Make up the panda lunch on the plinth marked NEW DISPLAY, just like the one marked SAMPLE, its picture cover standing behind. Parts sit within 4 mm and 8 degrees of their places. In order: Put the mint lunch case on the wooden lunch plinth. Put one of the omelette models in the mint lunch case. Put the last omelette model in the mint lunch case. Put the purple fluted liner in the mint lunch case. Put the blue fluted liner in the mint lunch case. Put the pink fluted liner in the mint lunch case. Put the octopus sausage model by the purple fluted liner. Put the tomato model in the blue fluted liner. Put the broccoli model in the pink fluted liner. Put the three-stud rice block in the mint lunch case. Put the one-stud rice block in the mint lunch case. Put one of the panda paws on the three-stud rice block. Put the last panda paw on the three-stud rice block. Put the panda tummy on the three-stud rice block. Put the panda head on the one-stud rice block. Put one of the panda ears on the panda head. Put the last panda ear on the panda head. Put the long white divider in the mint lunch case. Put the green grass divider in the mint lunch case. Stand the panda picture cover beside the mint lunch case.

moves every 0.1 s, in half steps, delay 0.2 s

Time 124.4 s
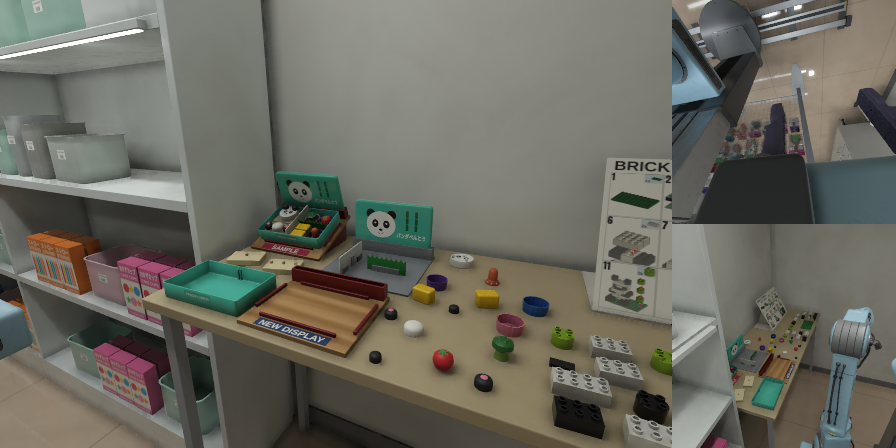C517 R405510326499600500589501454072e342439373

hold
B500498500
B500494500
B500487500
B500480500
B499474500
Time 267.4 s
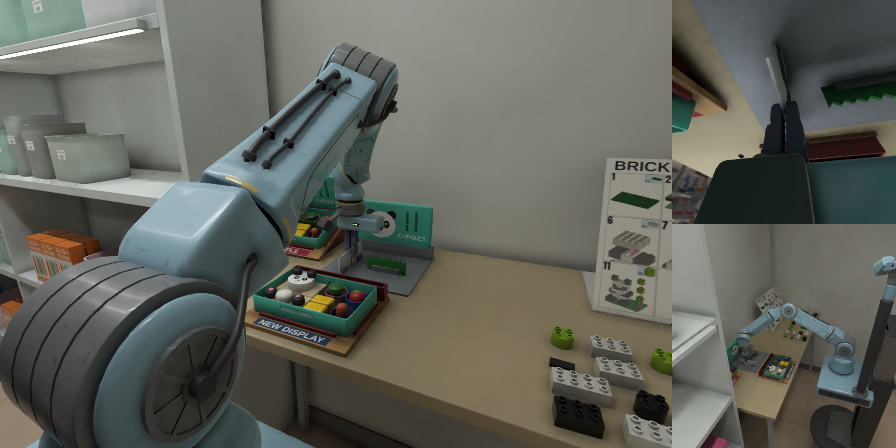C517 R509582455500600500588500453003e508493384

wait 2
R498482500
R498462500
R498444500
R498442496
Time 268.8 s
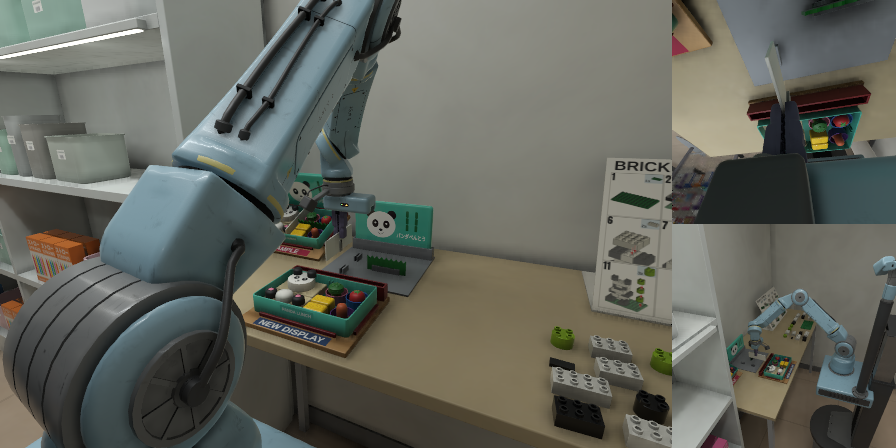C517 R501566435502600502588500453002e506469367

R466506408502500498500e480456452
R471510419502500500500
R476516441
R485518466
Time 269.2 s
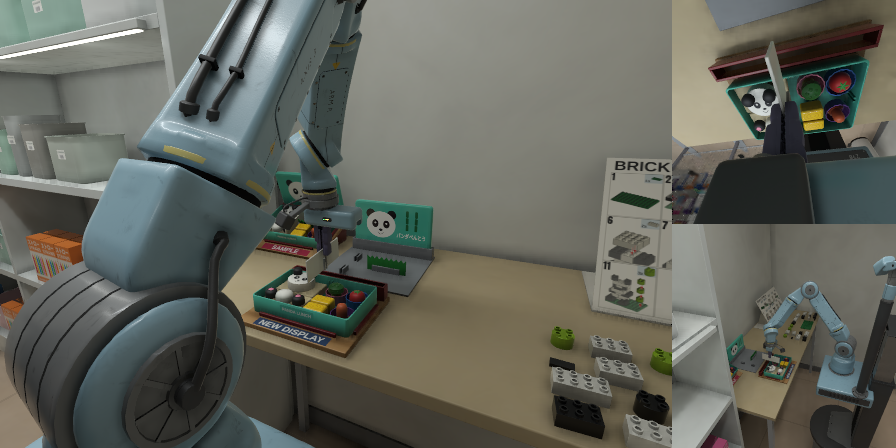C517 R493567414503600505588499453002e501458355

R494512485
hold
R500500500
hold
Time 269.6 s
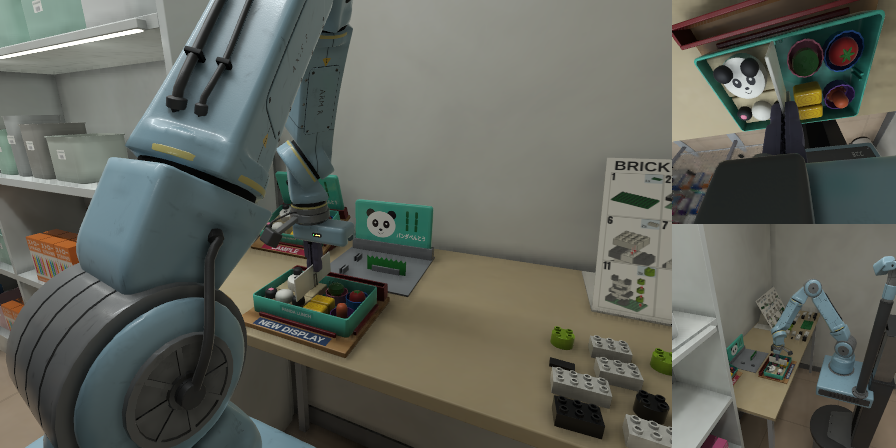C517 R489570404503600505588500453002e498455353

hold
R500506500
R500514500
R500512498500500498500
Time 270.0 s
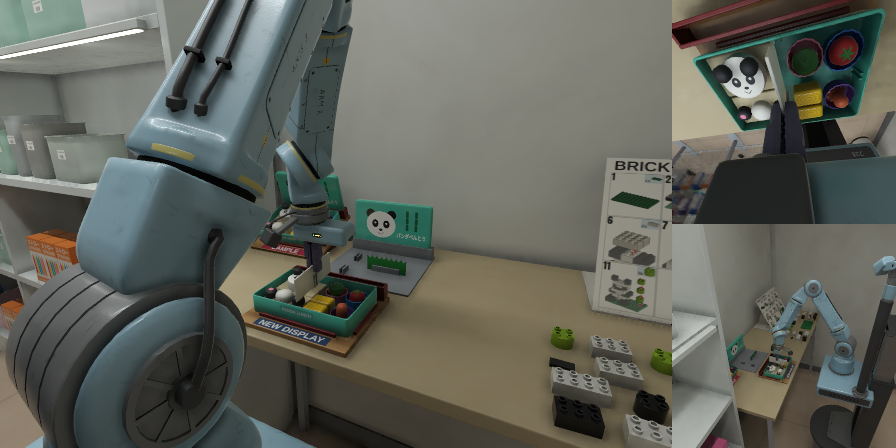C517 R489570404503600505588500453002e498455353

R499504496
R500504498494500503500
R502510502491500505500
R502510504493500505500
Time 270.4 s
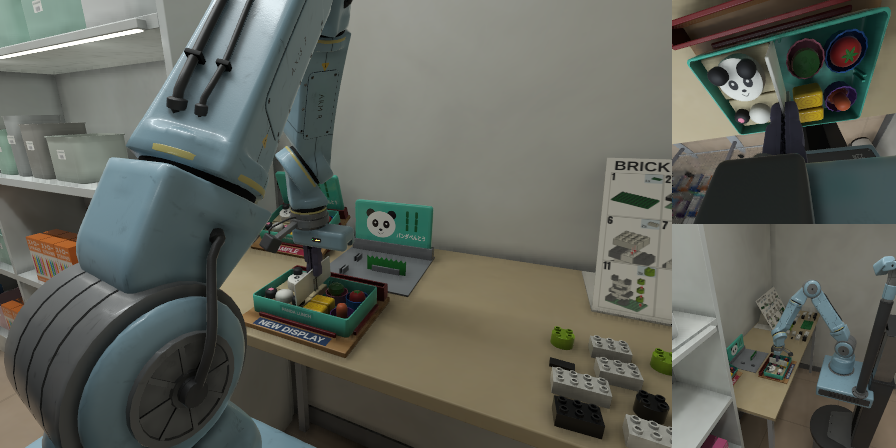C517 R489572404504600505588499453002e498456354

R500506502
R502504500
R504504498
R506504497
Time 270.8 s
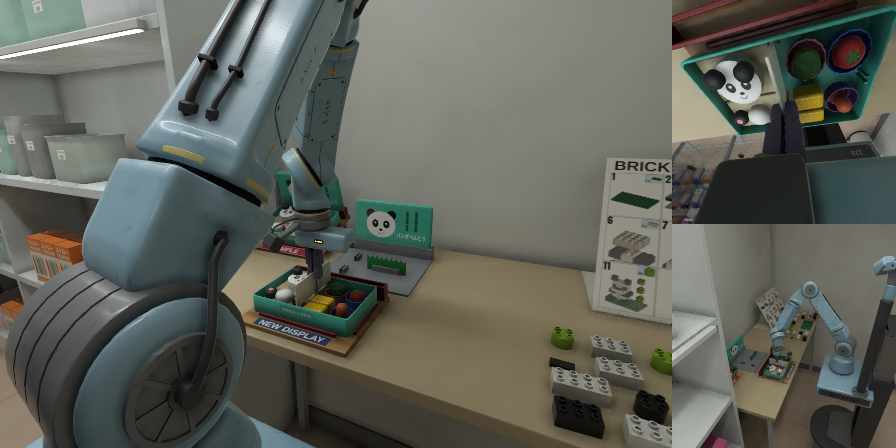C517 R489574404500600500588500453002e501458356

R508504497
R504504498500498498500
R500502500
R496502502500502500500
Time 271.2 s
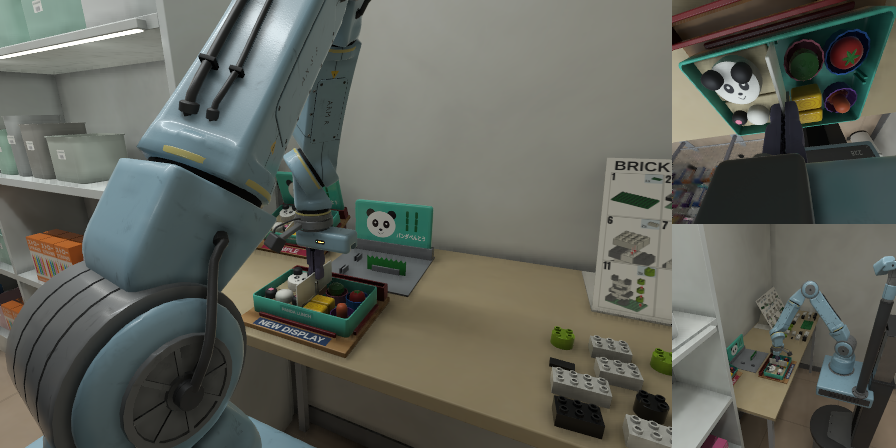C517 R490574404500600500588500453002e501458356

R496502502500506500500
R496504502500502500500
R498506500
R500506500500498500500
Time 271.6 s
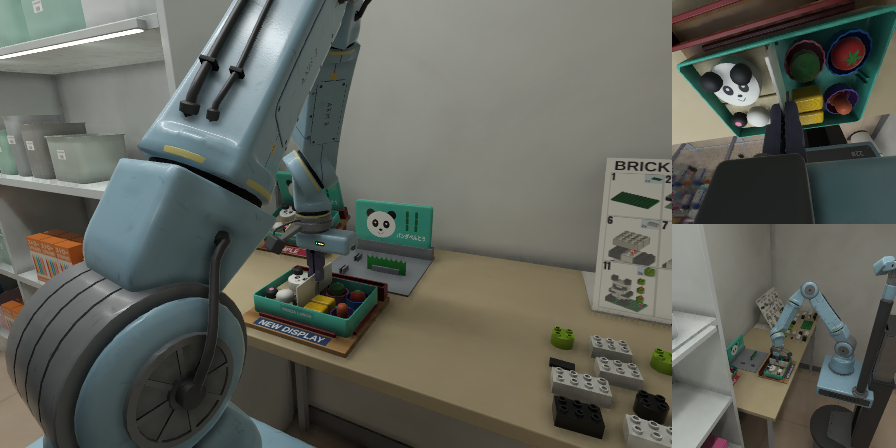C517 R490575404501600500588499452002e501459357

hold
hold
R500508500
R500516500502500500500
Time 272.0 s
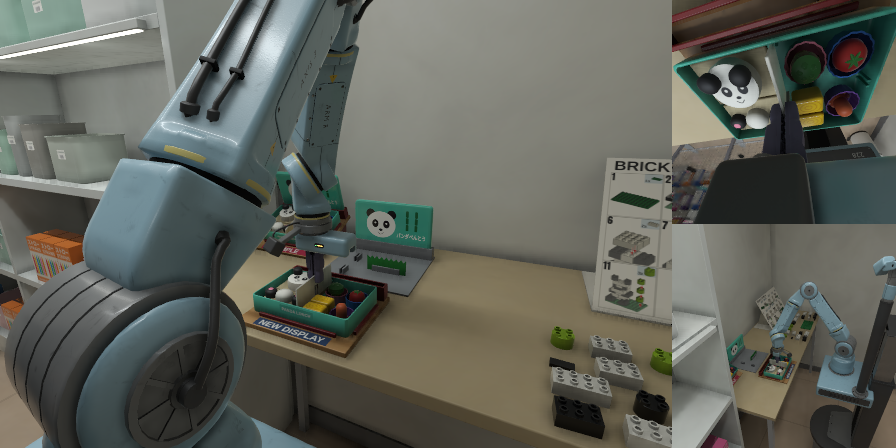C517 R490576404501600500588499453002e501459358

R500520500
R500518500
R500514500
R502510500
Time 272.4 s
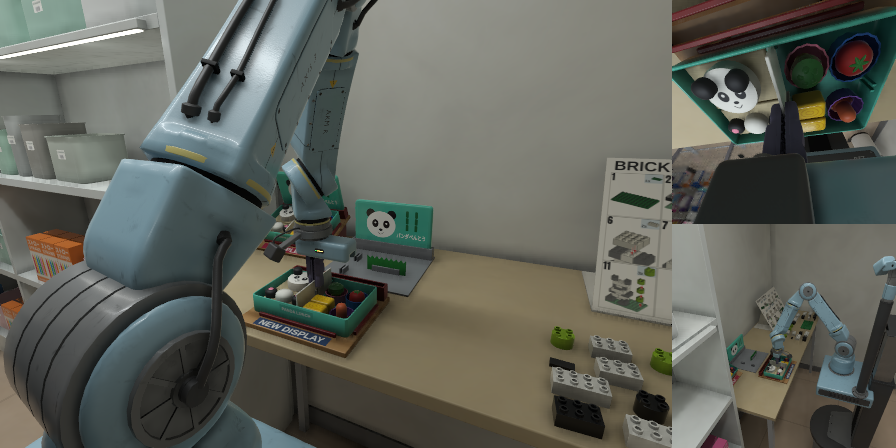C517 R490578404501600501588499453002e501460359

hold
hold
R500504500
hold
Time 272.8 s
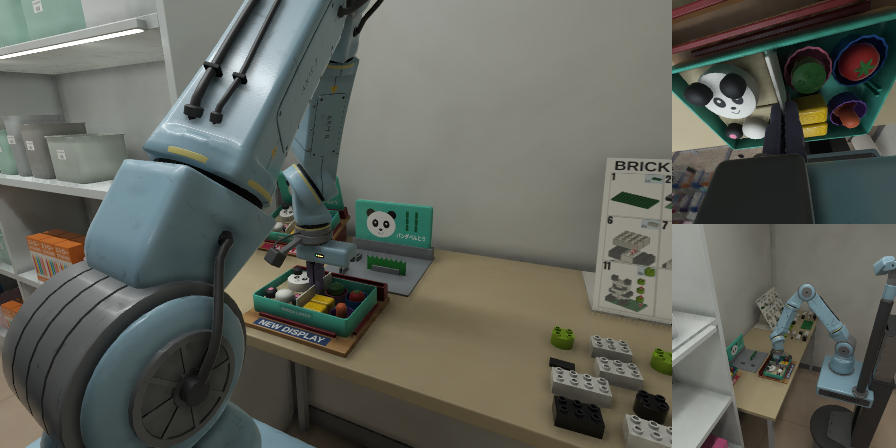C517 R490580404501600500588499453002e501461361

hold
hold
R500502500502500500510
R500502500502500500507
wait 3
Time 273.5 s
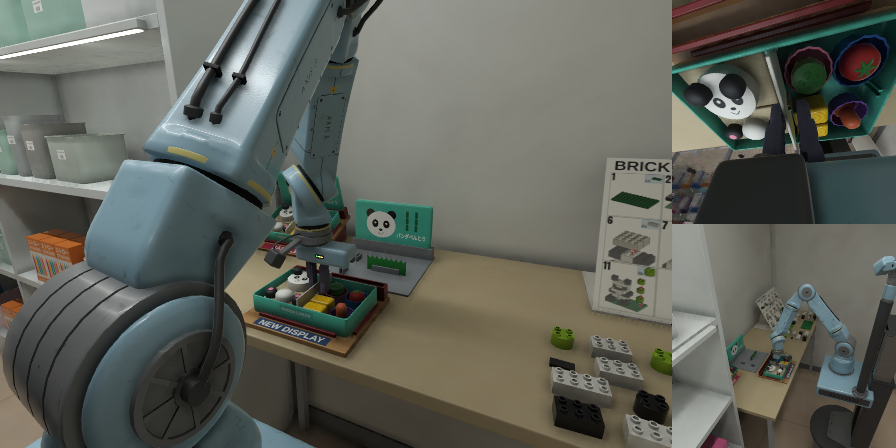C517 R490580404501600501588500453013e501461361

R500498500
R498494500
R498478502
R505464505500504500500
R523466521500520500500
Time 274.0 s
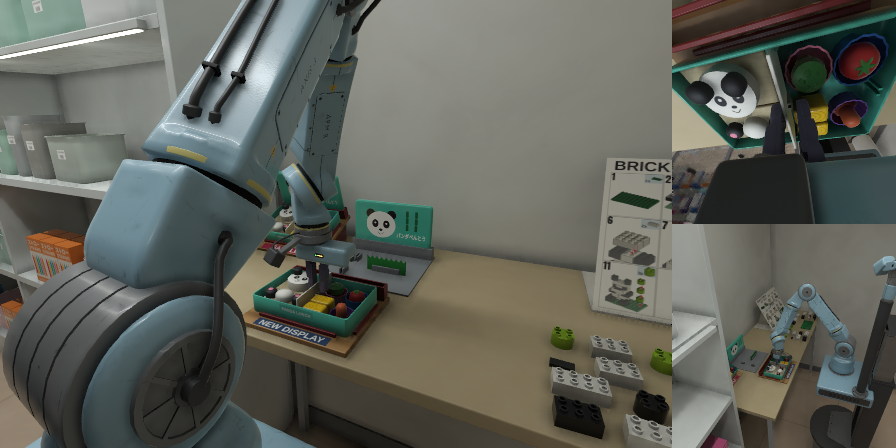C517 R489579404501600501588500453013e500461360

R541478537500538502500
R553492548500552502500
R555498549500560500500e519524520
R551502552500560500500e515526524
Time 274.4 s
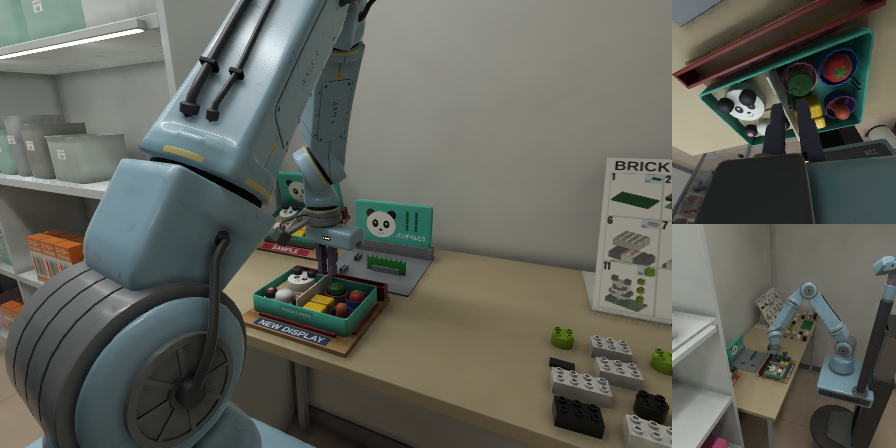C517 R496573410501600501577500436013e501459357

R555504551500562502500
R553504550500560500500
R553504550500560500500
R553504552500558500500
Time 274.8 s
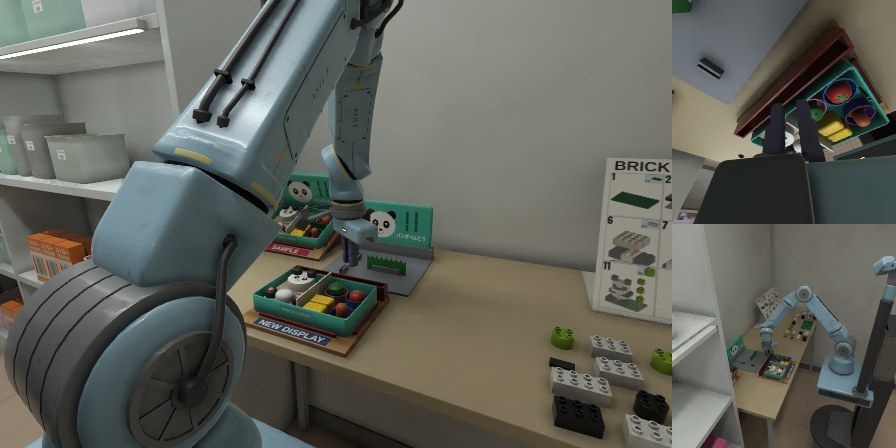C517 R507574421500600500540500408013e505465362

R555504551500560500500
R553506552500560500500
R553506550500558500500
R550508546502556500500
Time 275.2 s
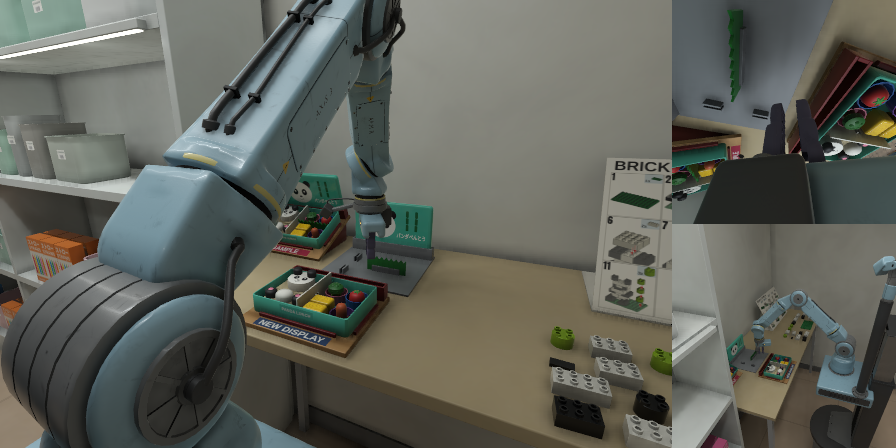C517 R519575432501600500496500400013e506472369

R543510539502548500500e513540525
R532514528500532500500
R520518518500518500500
R509512509502508500500
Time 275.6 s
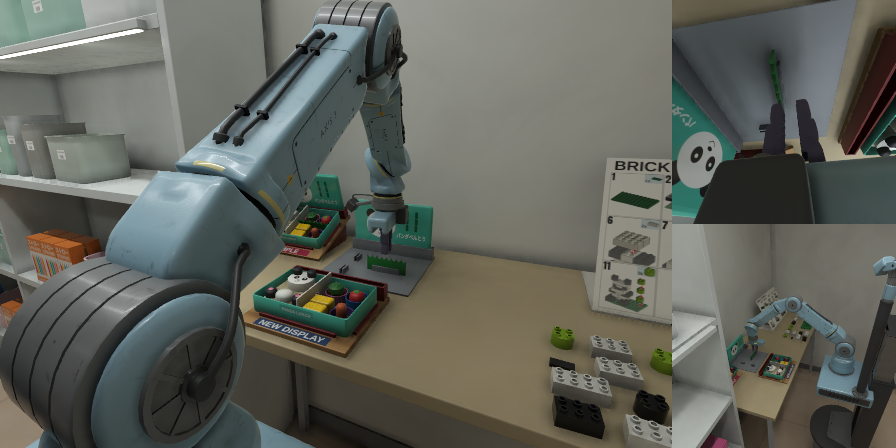C517 R529577441501600500458500409013e508480376

hold
R500500500500500500500
R498500500
hold
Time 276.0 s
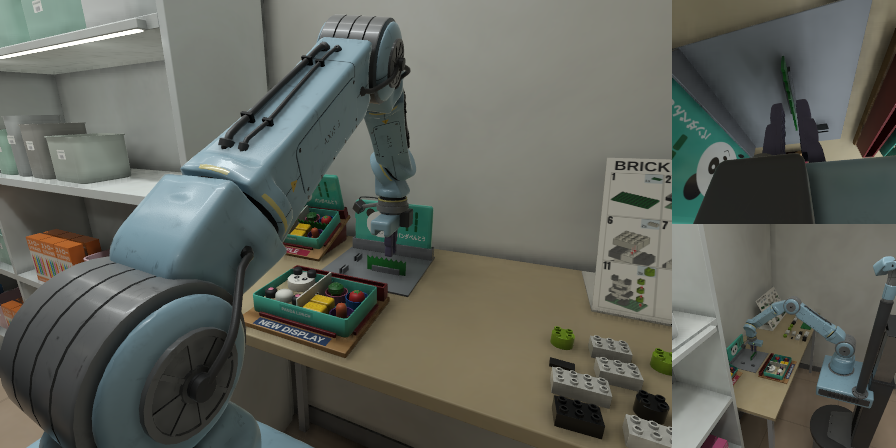C517 R531578443501600500453500412013e509484378

R500502498
R500514500
R498526500
R498528498
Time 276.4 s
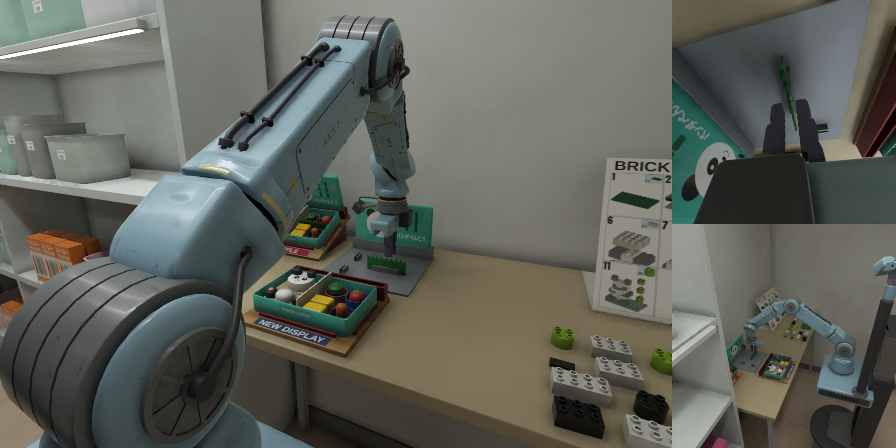C517 R531579443501600500453500412013e509484378

R498520496
R498512496
hold
hold
